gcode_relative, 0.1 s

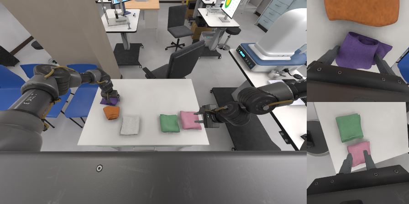R 357 -252 993, 31 31 -90, 94 0 33, 34. L 601 346 821, 10 14 -99, 0 99 14, 104. Base. Camera 119 -1 1541, 53 0 -85, 0 -100 0

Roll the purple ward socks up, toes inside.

T2 G91 G1 X0.3 Y2.0 Z0.1 A0.5 B0.0 C0.0 S101.8
